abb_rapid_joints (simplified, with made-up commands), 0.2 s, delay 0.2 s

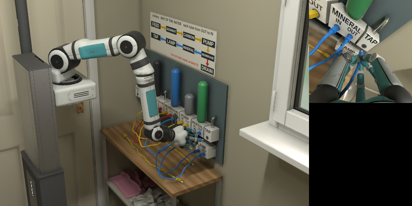R joints 54 68 104 123 63 -64, 551 -359 1010, 92 0 -38, -12 -95 -29, 3, tips 0 -7 145, 7 -1 143, 3 8 145, -7 10 147, -10 -7 146. Torso joints 935. Base. Camera -578 -1834 1956, 48 79 -38, 85 -52 -1
MoveAbsJ [54.2,67.6,103.7,122.6,62.7,-64.1], v10, fine, tool0;
g_MoveTo 3.4;
Set_thumb [0.0,-7.5,144.8];
Set_index [6.7,-0.8,142.9];
Set_middle [3.3,8.4,145.0];
Set_ring [-7.0,10.5,146.5];
Set_little [-10.2,-7.4,146.1];
Set_torso [935.3];
Set_base [0.0,0.0,0.0];

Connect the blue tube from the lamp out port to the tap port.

MoveAbsJ [55.7,74.1,99.0,122.6,73.0,-66.1], v150, fine, tool0;
g_MoveTo 18.9;
Set_thumb [0.0,11.6,130.8];
Set_index [-17.4,5.2,123.8];
Set_middle [-11.8,-16.7,121.9];
Set_ring [12.0,-15.5,121.5];
Set_little [18.8,6.6,122.0];
Set_base [0.1,0.1,0.0];
